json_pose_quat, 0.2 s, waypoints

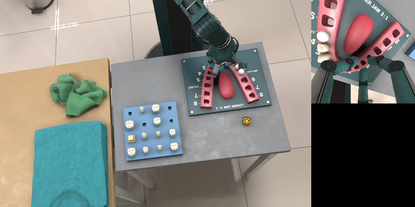R 337 151 95, 13 -13 -98, 16 -98 15, 22, tips 0 -19 152, 17 10 152, -16 9 153. Base. Camera 868 64 1110, -36 -13 -92, -3 99 -12
{"arm": {"position": [0.337, 0.151, 0.095], "rotation": [0.069, 0.992, 0.087, 0.058], "gripper": 0.022, "thumb": [0.000, -0.019, 0.152], "index": [0.017, 0.010, 0.152], "middle": [-0.016, 0.009, 0.153]}, "base": [0.000, 0.000, 0.000]}

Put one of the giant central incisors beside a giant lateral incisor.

{"arm": {"position": [0.382, 0.109, 0.095], "rotation": [0.064, 0.997, -0.031, 0.039], "thumb": [0.000, -0.020, 0.153], "middle": [-0.016, 0.010, 0.153]}}
